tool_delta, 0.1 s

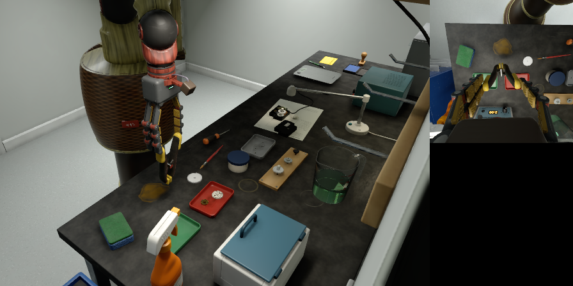R -119 484 726, 0 100 0, 55 0 84, 82. Camera 1589, 1 57 82, 100 -1 0

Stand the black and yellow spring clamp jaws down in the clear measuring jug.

R483517487500500485498
